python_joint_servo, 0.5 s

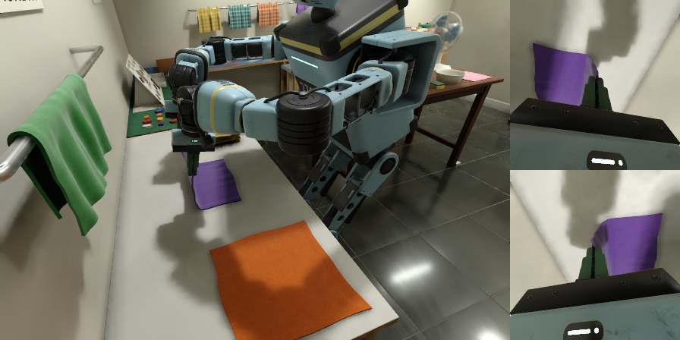R joints 114 28 -93 92 77 -81 -26, 577 -122 930, 23 0 -97, -97 -1 -23, 2. L joints 112 29 -91 92 76 -82 -25, 573 122 928, 22 0 -98, 98 0 22, 3. Torso joints 424. Base. Camera 587 780 1349, -25 -79 -56, -94 33 -5
right.servo_j([1.990, 0.494, -1.624, 1.601, 1.351, -1.411, -0.449])
right.gripper.move(0.002)
left.servo_j([1.960, 0.498, -1.589, 1.614, 1.331, -1.437, -0.437])
left.gripper.move(0.003)
torso.move(0.424)
base.move(0.000, 0.000, 0.000)

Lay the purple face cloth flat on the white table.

right.servo_j([1.936, 0.558, -1.705, 1.801, 1.066, -1.298, -0.238])
left.servo_j([1.898, 0.557, -1.659, 1.807, 1.048, -1.339, -0.234])
left.gripper.move(0.000)
torso.move(0.425)
